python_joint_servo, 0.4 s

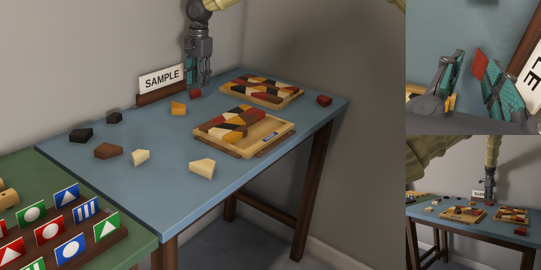R joints 136 35 5 78 -34 -59 -70, 816 -563 67, -1 1 -100, 92 -40 -1, 40. Torso joints 476. Camera 440 600 530, 25 -84 -48, -95 -31 4
arm.servo_j([2.370, 0.618, 0.094, 1.360, -0.591, -1.036, -1.218])
arm.gripper.move(0.040)
torso.move(0.476)

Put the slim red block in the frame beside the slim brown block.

arm.servo_j([2.343, 0.620, 0.102, 1.320, -0.589, -1.037, -1.235])
